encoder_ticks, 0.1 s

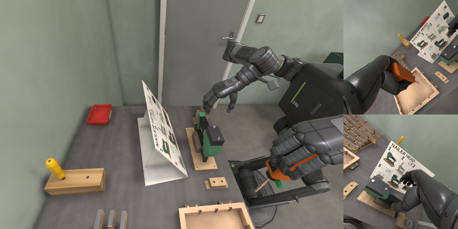R joints 100 11 -75 99 -117 98 -105, 468 53 295, -1 0 -100, 99 12 -1, 72, tips 15 4 124, 21 90 125, 4 90 125, -12 91 122, -28 92 108. L joints 103 67 -53 106 86 -103 31, 422 343 417, -1 0 -100, -100 10 1, 36, tips 16 -21 124, 20 -72 125, 4 -72 125, -12 -65 122, -28 -68 109. Torso joints 288. Base. Camera 687 509 675, -6 -74 -67, -100 0 8
3181,2176,1192,3174,715,3159,859,72,15,4,124,21,90,125,4,90,125,-12,91,122,-28,92,108,3221,2808,1443,3254,3031,879,2405,36,16,-21,124,20,-72,125,4,-72,125,-12,-65,122,-28,-68,109,288,0,0,2048

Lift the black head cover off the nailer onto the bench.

3198,2107,1157,3106,713,3125,871,71,15,3,124,21,90,125,4,90,125,-12,91,122,-28,92,108,3228,2809,1445,3246,3030,870,2397,21,20,-61,109,20,-46,117,5,-57,120,-12,-65,122,-28,-68,109,285,0,0,2048
